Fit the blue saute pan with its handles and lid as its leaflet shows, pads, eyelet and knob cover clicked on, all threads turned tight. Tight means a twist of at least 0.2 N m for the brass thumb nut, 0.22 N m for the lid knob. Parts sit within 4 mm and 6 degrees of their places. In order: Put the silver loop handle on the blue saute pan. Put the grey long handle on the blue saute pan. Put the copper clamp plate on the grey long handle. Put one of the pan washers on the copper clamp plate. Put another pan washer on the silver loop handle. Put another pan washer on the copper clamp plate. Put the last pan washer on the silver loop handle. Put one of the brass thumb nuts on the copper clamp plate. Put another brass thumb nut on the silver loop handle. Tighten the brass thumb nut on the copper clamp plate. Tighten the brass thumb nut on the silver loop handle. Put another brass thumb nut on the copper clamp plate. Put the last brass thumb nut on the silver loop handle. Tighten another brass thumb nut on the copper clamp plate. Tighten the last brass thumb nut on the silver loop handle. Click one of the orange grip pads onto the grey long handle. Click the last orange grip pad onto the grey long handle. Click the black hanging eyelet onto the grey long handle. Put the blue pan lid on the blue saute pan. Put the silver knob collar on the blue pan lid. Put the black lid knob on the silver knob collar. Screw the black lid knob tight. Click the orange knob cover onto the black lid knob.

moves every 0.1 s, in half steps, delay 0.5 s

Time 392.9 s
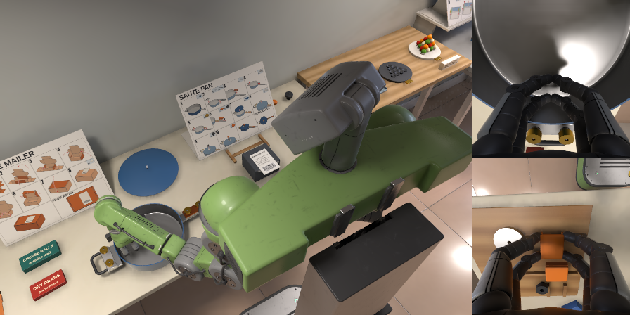C550 R597799496500600500413500451031t518479646i518526646m482524646r482477645e583746420 L393797398500600500555500417000t519508646i518495646m482493646r482507646e461745363

R501492498
hold
hold
R498470499501492498500
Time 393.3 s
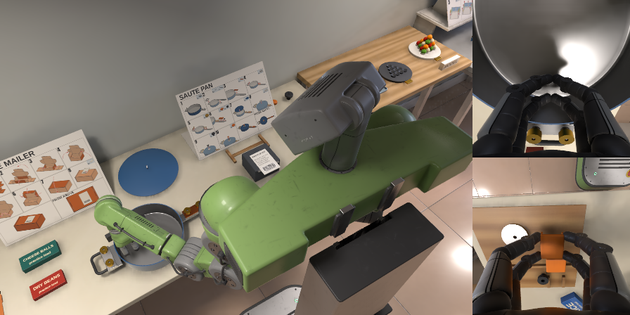C550 R597793496500600500413500451031t518479646i518526646m482524646r482477645e584744421 L393797398500600500555500417000t519508646i518495646m482494646r482507646e461745363

R492440499501482498500
R466428494500470500500
R435436489499462502500 Lm500503498
R404460484499460502500
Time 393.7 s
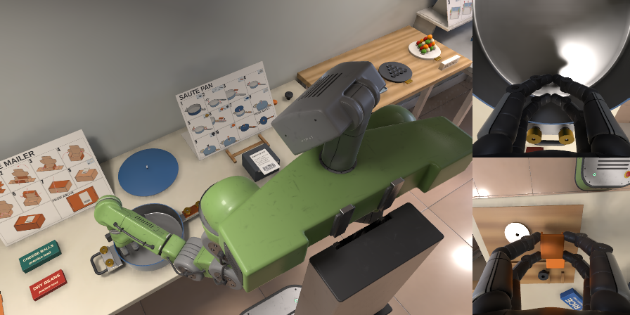C550 R597791495500600500413500451031t518479646i518526646m482524646r482477645e584743421 L393797398500600500555500417000t519508646i518495646m482494646r482507646e461745363

R384484482500462500500
R377498481498464499500
R378500479497464501500
R379500473499464502500
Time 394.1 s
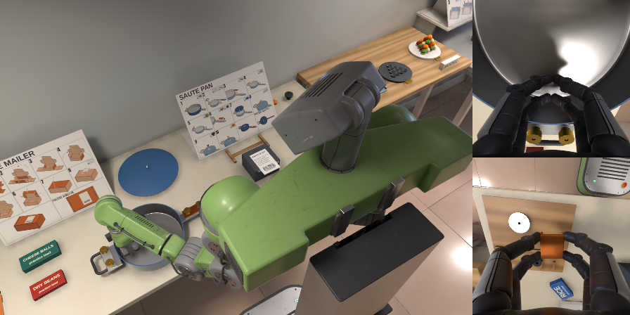C550 R593779495500600501422501438031t518479646i518526646m482524646r482477645e583739421 L393797398500600500555500417000t519508646i518495646m482494646r482507646e461745363

R382500466499464502500e471490485 Lr500497499e499502502
R384500456499464502500e474490484
R388498447499464502500e476496481
R393500436501464503500e479504478
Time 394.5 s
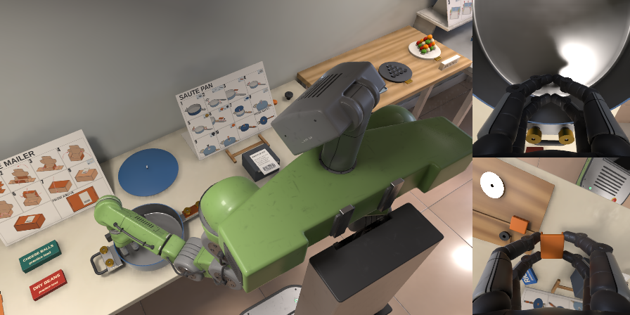C550 R569776492501600500442501419031t518479646i518526646m482524646r482477645e577736418 L393797398500600500555500417000t519508646i518495646m482493646r482506646e461745363

R398500429498464504500e481504479
R401500428498464504500e479502484 L503498499
R400498430499464502500e474500489
R395500435499464502500e467498496
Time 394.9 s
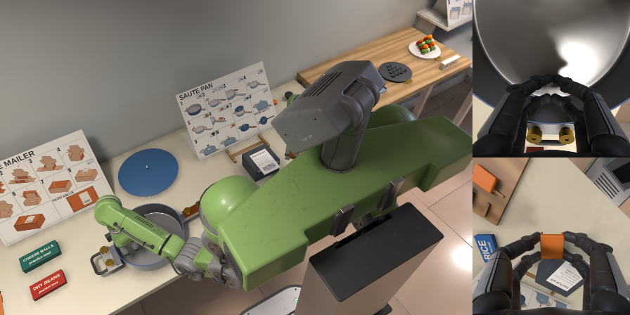C550 R544776484501600500465501406031t518479646i518526646m482524646r482477645e571735416 L393797398500600500555500417000t519508646i518495646m482493646r482506646e461745363

R392500437499464502500e459496504
R390498443499464502500e451494507 Li500504499
R388498447499464502500e442490507
R388500451498464504500
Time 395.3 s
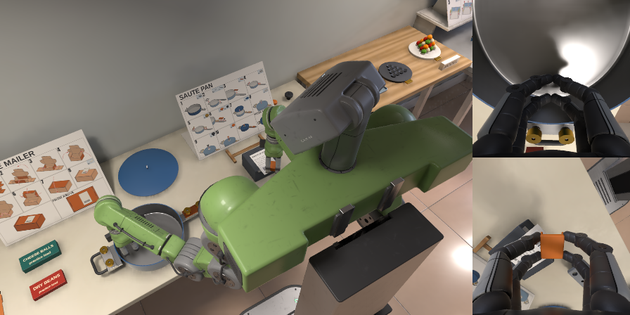C550 R522776470501600500491500400031t518479646i518526646m482524646r482477645e566735411 L393797398500600500555500417000t519508646i518495646m482493646r482507646e461745363

R387506455498462504500
R392516457498460504500
R403528462499460502500
R435540474501468503500
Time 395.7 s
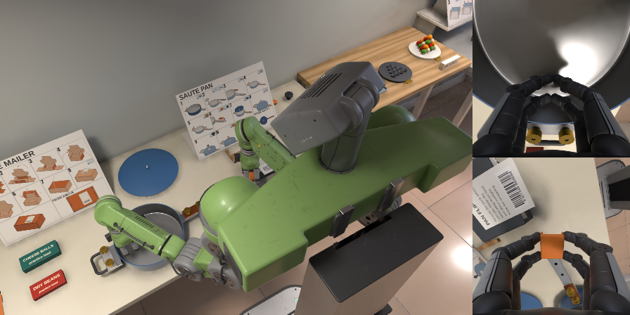C550 R498776458501600501517500401031t518479646i518526646m482524646r482477645e558734411 L393797398500600500555500417000t519508646i518495646m482493646r482507646e461746363

R466544487500478504500
R491532496500488504500 Lm500504499
R502514501
hold
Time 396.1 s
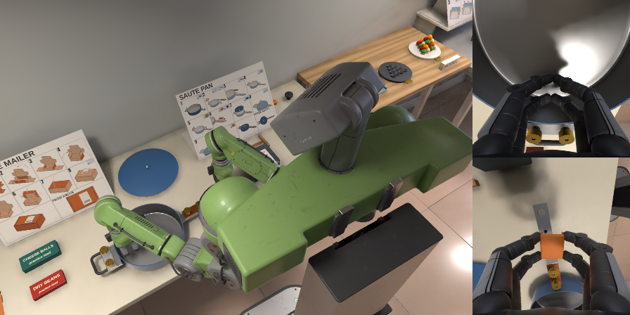C550 R475779448501600500544499410031t518479646i518526646m482524646r482477645e543732413 L393797398500600500555500417000t519508646i518495646m482493646r482507646e461746363

R504502500
R503500499
hold
hold
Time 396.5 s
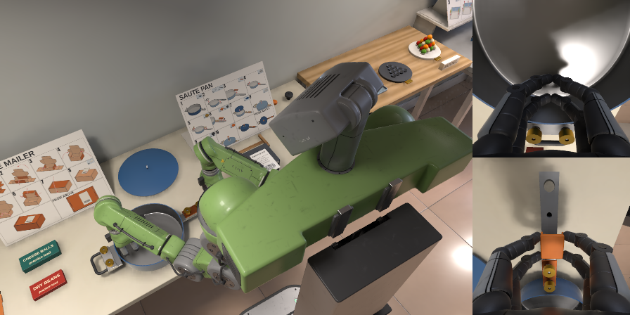C550 R468786446501600500556500417031t518479646i518526646m482524646r482477645e537733413 L393797398500600500555500417000t519508646i518495646m482493646r482507646e461746363

hold
hold
hold
Li500503498
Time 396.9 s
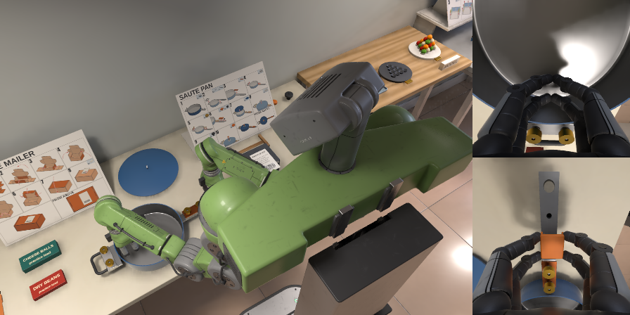C550 R468787446500600500556500417031t518479646i518526646m482524646r482477645e537734413 L393797398500600500555500417000t519508646i518495646m482494646r482507646e461746363

R504498500
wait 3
R497506501 L505510504
R492512503 L505522509
R494510504i500455474r500542477 L505524509
L502520505
L503516503
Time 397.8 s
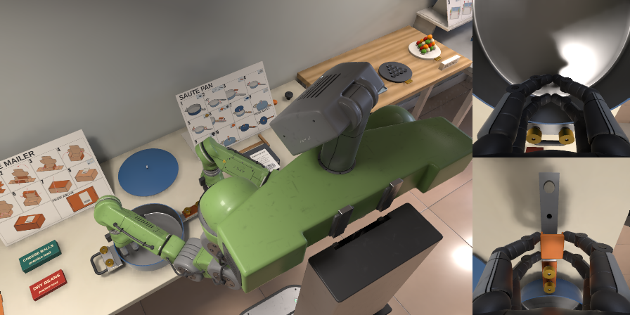C550 R468786446500600500556500417031t518479646i518526646m482524646r482477645e538734413 L393797398500600500555500417000t519508646i518495646m482494646r482507646e461746363

L504518500t500491497i500511495m500511495r500488495
L504520500t500480489i500527483m500528482r500471482
Lt500470481i500539469m500540468r500459468
Lt500469480i500540467m500541467r500458467
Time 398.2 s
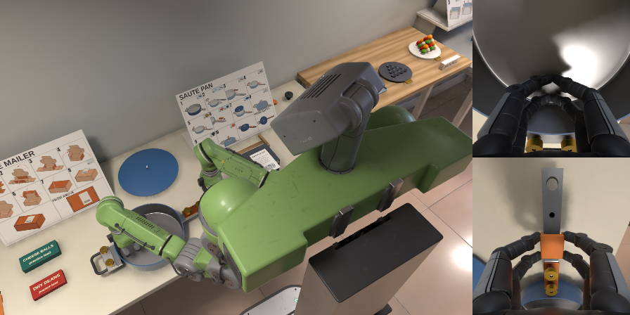C550 R467788447500600500556500417031t518479646i518526646m482524646r482477645e536734413 L393801400500600500555500417000t519508646i518495646m482494646r482507646e461747363

Li500539468
Lt500503502i500498502m500497502r500502502
Lt500500502m500499502r500499502
R497500503
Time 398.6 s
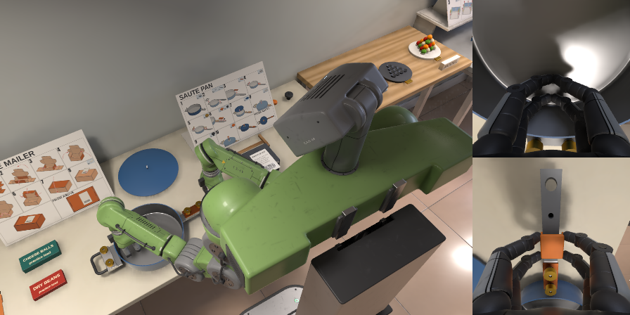C550 R467788446500600500556500417031t518479646i518525646m482524646r482477645e536734414 L393802400499600500555501417000t519507645i518497645m482495645r482506645e460747363

R494502504 Lt500497501
Lt500496500m500502500r500497500
Lt500492497i500511495m500512495r500488495
Lt500480489i500528483m500529483r500472483
Lt500470480i500541468m500541468r500459468
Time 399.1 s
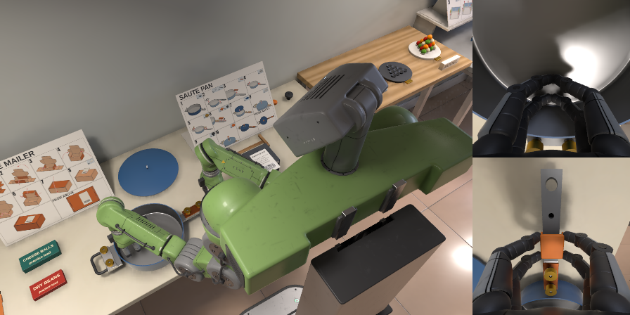C550 R467788446500600500556500417031t518479646i518525646m482524646r482477645e536734414 L393801400499600500555501417000t519509646i518496646m482495646r482507646e460747363

R499502502 Lt500469479i500541466m500542466r500457466
R498508499500502500500
R498514499 Lr500458467
R498516499
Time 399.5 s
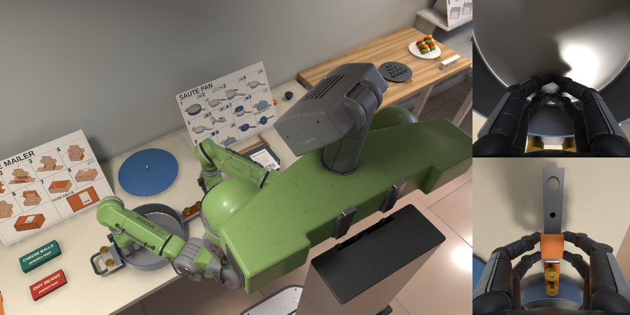C550 R467788447500600500556500417031t518479646i518525646m482524646r482477645e536734414 L393801400500600500555500417000t519508647i518495647m482494647r482507647e460747364

R499514502
R499510502
hold
hold
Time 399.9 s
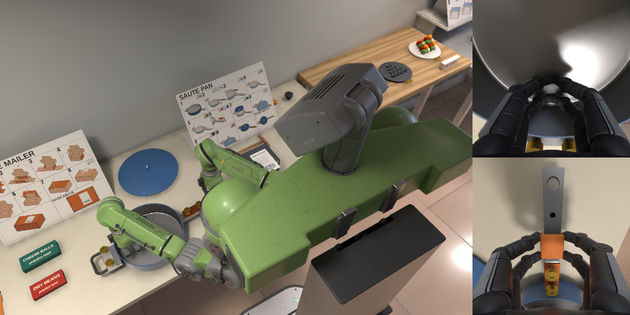C550 R467789447500600500556500417031t518479646i518525646m482524646r482477645e536734414 L393801400500600500555500417000t519507646i518498645m482496646r482505646e460747363

hold
R497506501 L501524503
R497514501 L501528503
R499518502
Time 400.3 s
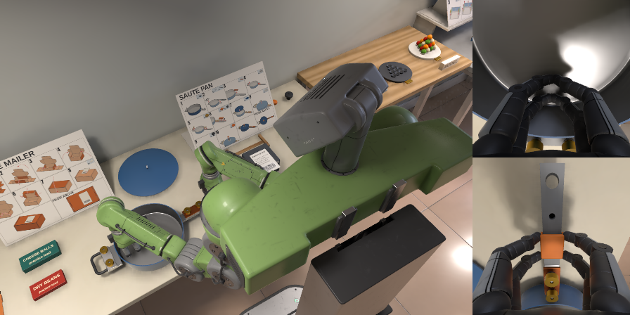C550 R467792447500600500555500417031t518479646i518525646m482524646r482477645e536735414 L393801400500600500555500417000t519507646i518498645m482496646r482505646e460747363

R499520502
R499526502 L502528501
R499530502
R499530502i500456477r500543476
hold
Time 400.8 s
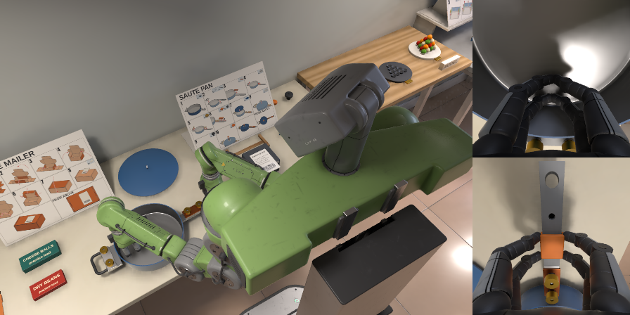C550 R467793446499600500555501417031t518479646i518525646m482524646r482477645e536735414 L393801400499600500555501417000t519507645i518498645m482496646r482505646e460747364

hold
R499520502 L501524503
R499510502 L501520503
R499504502 L501516503
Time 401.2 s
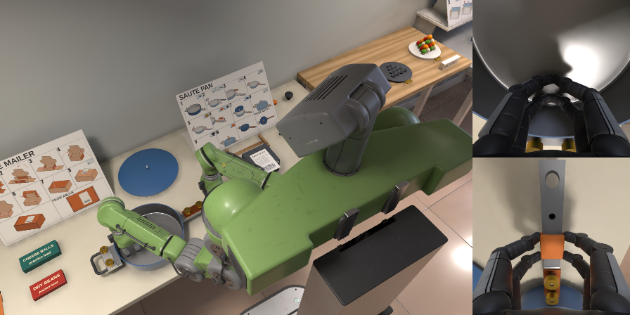C550 R467793447499600501555501417031t518479646i518525645m482524646r482477645e536735414 L393801400499600501555501416000t519507645i518498645m482496646r482505646e460747364

R499498502 L502512501
R499494502 L502510501
R500492500
R500490500
hold
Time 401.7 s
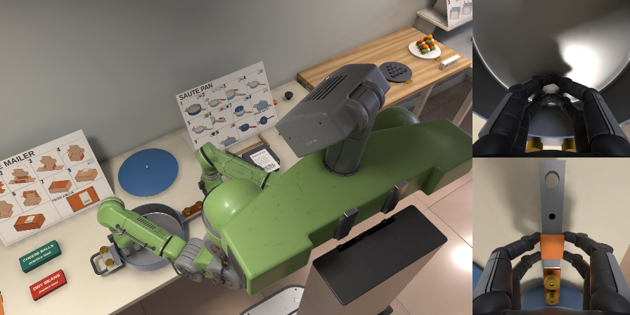C550 R467793447499600500555501417031t518479646i518525645m482524646r482477645e536735414 L393801400499600500555501417000t519507645i518498645m482496646r482505646e460747363

hold
hold
R500498500 L504500495
R500502500t500525489i500465484m500464483r500534483 L503488493
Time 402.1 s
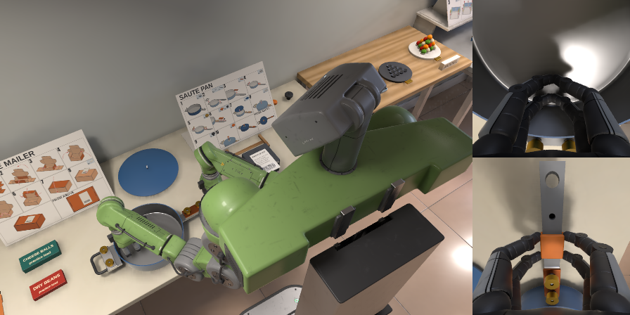C550 R467793447500600500555500417031t518479646i518525646m482524646r482477645e536735414 L393801400500600500555500417000t519507645i518498645m482496646r482505646e460747363

Rt500509497i500487496m500487496r500513496 L502478490
R503496499t500499500i500500501m500500501r500499500 L500472491
R503480499t500498500i500501500m500501500r500499500 L501482494
R503458499t500500499i500499500m500499500
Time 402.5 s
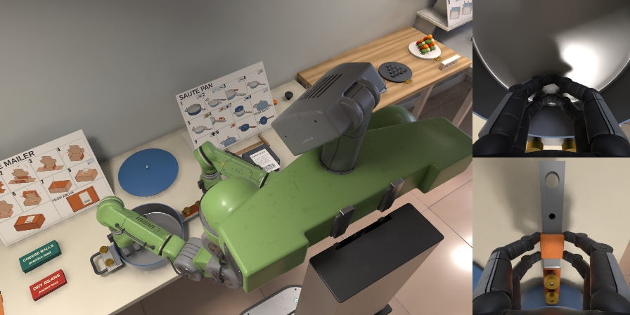C550 R467792447500600500555500417031t518479646i518525646m482524646r482477645e536735414 L393801400500600500555500417000t519507645i518498645m482496646r482505646e460747363

R503440499t500500499i500499499m500499499r500500499
R510434502t500495500i500503500m500503500r500496500
R546442520499502497500t500494501m500504500r500495501 Lt500471480i500539467m500540467r500459467
R585458540499504497500t500494501m500504500r500495501 Lt500476485i500533475m500534475r500466475
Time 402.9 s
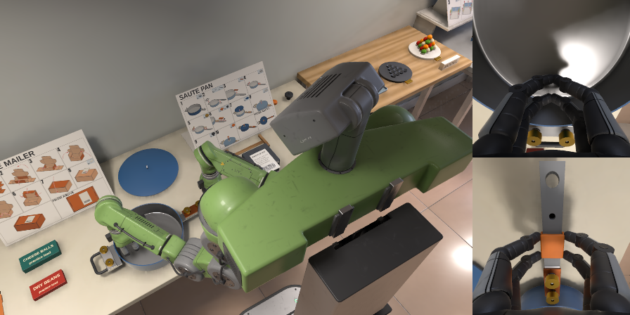C550 R466792447500600500555500417035t518477646i518528646m482526647r482475646e536735414 L392797398500600500555501417000t519507645i518498645m482496646r482505646e461746363

R612478553 L504496500t500483490i500525483m500526483r500474483
R622490560 Lt500489494i500516490m500517490r500483490
R624498561499502497500 Lt500497497i500506496m500507495r500493495
R622500560 Lt500501499i500499499m500500498r500499498
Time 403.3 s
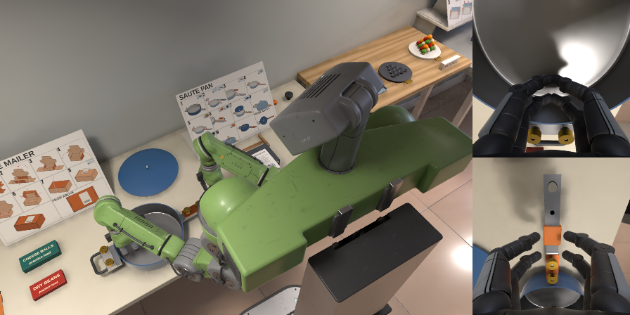C550 R467780448499600500555501417038t518474645i518528646m482527646r482474645e536732414 L392797398500600500555500417000t519507645i518498645m482496646r482505646e461746363

R622502560501502498500 Li500499500m500500499r500499499
R624504561501502498500
R624504561499502497500
R624502561499502497500 Lt500488494i500517490m500517490r500482490
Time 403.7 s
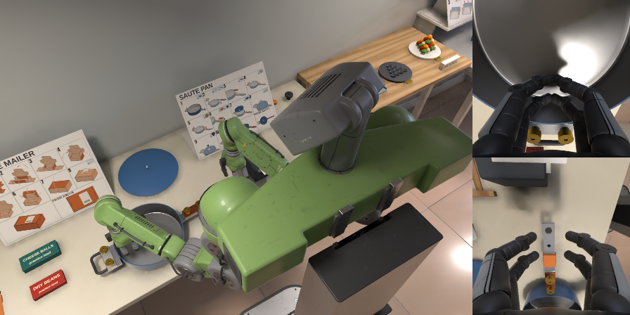C550 R490775459499600500554501416044t518470646i518530646m482530646r482470646e549732414 L393797398500600500555500417000t519508646i518498645m482496646r482506646e461746363

R624502561 Lt500477486i500531477m500532477r500468477
R624504561501502498500 Lt500475483i500534472m500535472r500465472
R624504561501504498500 Lt500482489i500525482m500527482r500474482
R624502561 Lt500489494i500516490m500518490r500483490
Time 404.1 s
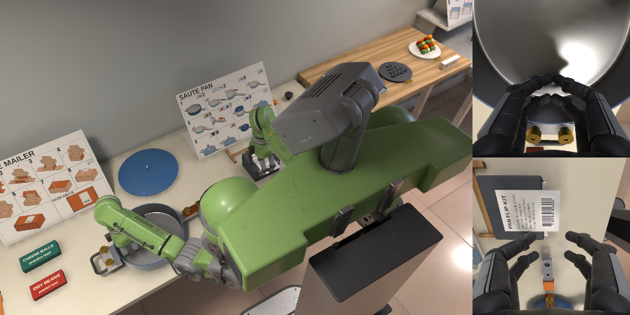C550 R515775472499600500552501415044t518470646i518530646m482530646r482470646e561732413 L393797398500600500555500417000t519510645i518496645m482494645r482507645e460746363

R624502561501502498500 Lt500496498i500507496m500508496r500492496
R624504561 Lt500503501i500497502m500498501r500502501
R624508561501502498500 Lt500504501i500497502m500497501r500502501
R621518557501504498500e531490549 Li500497501
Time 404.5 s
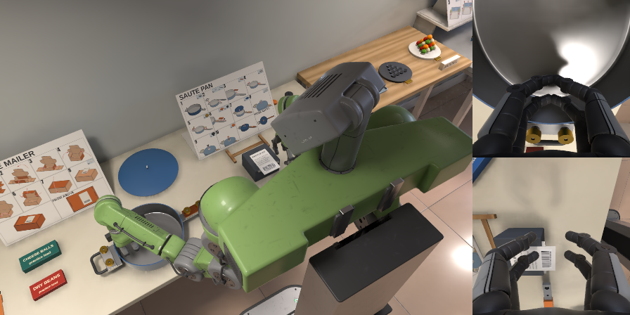C550 R540775484499600500551501414044t518470646i518530646m482530646r482470646e569731415 L393797398500600500555500417000t519507643i518498643m482496643r482505643e460746363

R610534553e531494544 Lt500495497i500507496m500506496r500494496
R593550543501502498500e527506538 Lt500481491i500525484m500524485r500476485e499498502
R559558526 Lt500471483i500537471m500536471r500464472
R528552510 Lt500475485i500533474m500533475r500468475
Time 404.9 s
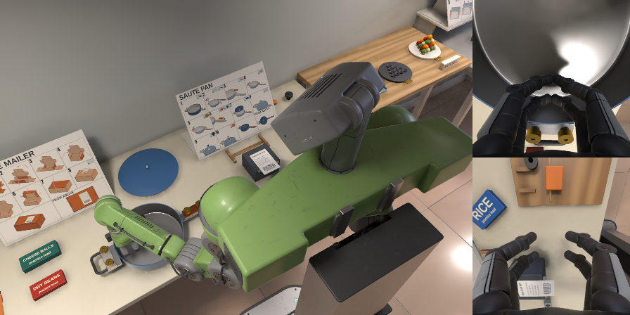C550 R565775497499600500549500413044t518470646i518530646m482530646r482470646e574729421 L393797398500600500555500417000t519510644i518496645m482494644r482507644e460746363

R508532501503502499500 Lt500483490i500526483m500524484r500476484
Lt500490494i500517490m500516491r500485491
R501502498 Lt500497498i500508496m500507497r500494497
Lt500504501i500498501m500497502r500503502
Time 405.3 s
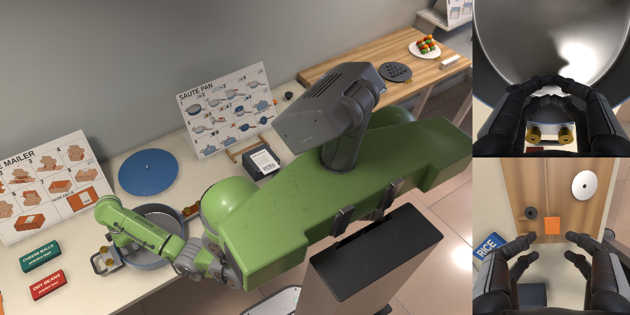C550 R586783508499600499548500412044t518470646i518530646m482530646r482470646e581728431 L393797398500600500555500417000t519508643i518498643m482495643r482505642e461746363

Lt500504501i500496502r500503502
hold
Lt500497499i500503499m500503499r500497499
R500504496 Lt500484493i500522487m500521488r500478488
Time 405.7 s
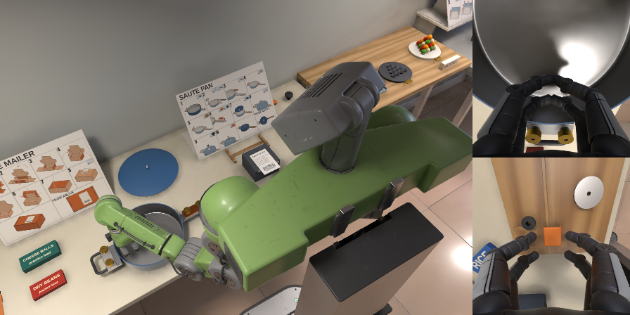C550 R588789509499600500547500412044t518470646i518530646m482530646r482470646e582731432 L393797398500600500555500417000t519508643i518497643m482495642r482506642e461746363

R500518489 Lt500473484i500536472m500535474r500464474
R501532487501502498500 Lt500474484i500535472m500535473r500465473
R502536490 Lt500481489i500527481m500527482r500473482
R501534494 Lt500488493i500519488m500518489r500482489
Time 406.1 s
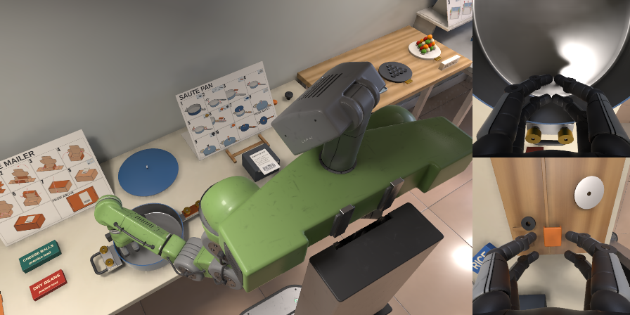C550 R588789509500600500547500412044t518470646i518530646m482530646r482470646e582731432 L393797398500600500555500417002t519512644i518494645m482493644r482509644e461746363

R502532496 Lt500495497i500510495m500509495r500491495
R501526498 Lt500502500i500500501m500499500r500501500
R501514498 Lt500504501i500497502m500497502r500503502
hold
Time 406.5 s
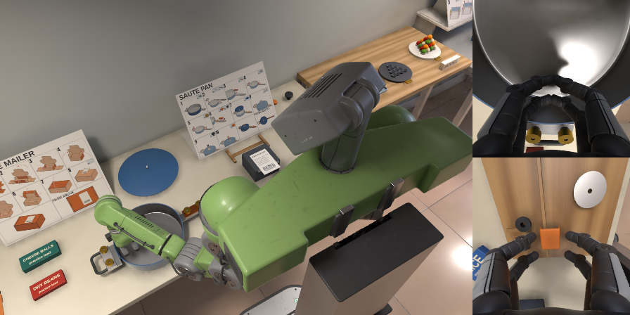C550 R588794507500600500546500411044t518470646i518530646m482530646r482470646e581733430 L393797398500600500555500417000t519507643i518497643m482496642r482505642e461746363

Lt500499499i500501498m500502499r500497499
Rt500504500i500496500m500496500r500504500 Lt500485493i500520487m500521488r500478488
Lt500474485i500534473m500535474r500464474
Rt500504500m500496500r500504500 Lt500475484i500534473m500535473r500465473
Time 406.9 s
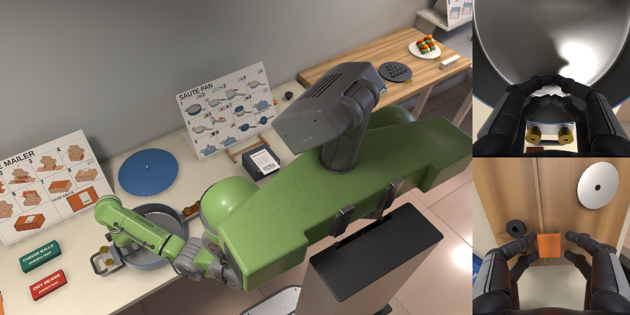C550 R588800507500600500546500411044t518470646i518530646m482530646r482470646e581736430 L393797398500600500555500417000t519510643i518496644m482494643r482507643e461746363

Rt500499500i500496500m500496500r500504500 Lt500482489i500526482m500527481r500473481
Ri500496500m500496500r500504500 Lt499489494i500518490m500519489r500482489
Rm500499500r500504500 Lt499496498i500509496m500509495r500491495
Ri500496500m500501500r500499500 Lt500503501i500499501m500500501r500501500
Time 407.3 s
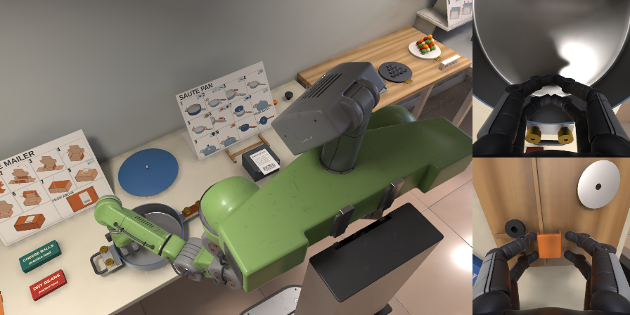C550 R588800507500600500546500411041t518472646i518529646m482529646r482471646e581736430 L393797398500600500555500417000t519508643i518498643m482495643r482505643e461746363

Rt500504500i500495499m500494499r500506499 Lt500505502i500496503m500497502r500503502
Rt500517495i500477491m500475491r500525491 Li500496502
Rt500529488i500462480m500460480r500540480 Lt500499499i500501499m500502499r500497499
R500496500t500533485i500457475m500456475r500546474 Lt500484492i500521487m500521487r500478487
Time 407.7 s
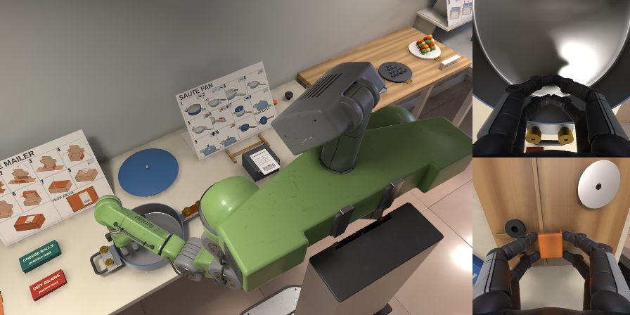C550 R588800507500600500546500411037t518471646i518525646m482526646r482474647e581736430 L393797398500600500555500417000t519507643i518497643m482495643r482505643e461746363

R501488498 Lt500473484i500535473m500535474r500464474
R503478499t500531486 Lt500475484i500533473m500535473r500465473
R501472498i500457475r500544475 Lt500482490i500526482m500527482r500473482
R501468498 Lt500489494i500517489m500518489r500482489
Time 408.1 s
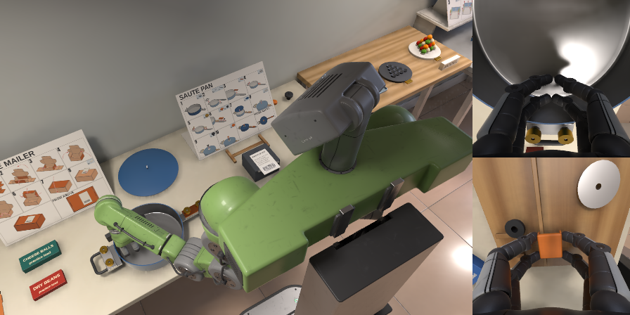C550 R588800507500600500546500411032t518474646i518522646m482524646r482475646e581736430 L393797398500600500555500417003t519512644i518494645m482493644r482509645e461746363

R500466500 Lt500496498i500508496m500509496r500491496
R503470499 Lt500503501i500499502m500499501r500501501
Lt500505502i500496503m500497502r500503502
R501494498
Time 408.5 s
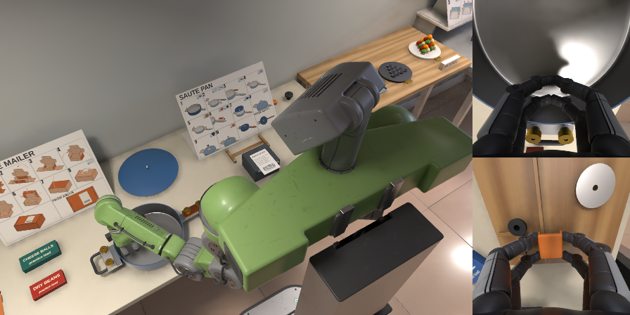C550 R588797507500600500546500411031t518475646i518522645m482523645r482476646e581735429 L393797398500600500555500417000t519507642i518498643m482496642r482505642e461746363

Lt500498500i500503499m500503499r500498499
Lt500483492i500522486m500521487r500479487
R501500498 Lt500472484i500536472m500535474r500465474
Lt500474483i500534471m500535472r500465472
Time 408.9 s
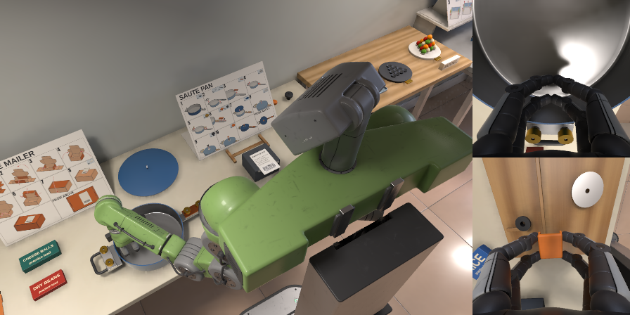C550 R588791507500600501546500411031t518475646i518522645m482523645r482476646e581733430 L393797398500600500555500417000t519510643i518496644m482494644r482507644e461746363

R502498496 Lt500481489i500527481m500527482r500473482
R502498495 Lt500488493i500518488m500518489r500482489
Lt500495497i500509495m500509496r500491496
Lt500502501i500499501m500499501r500500501
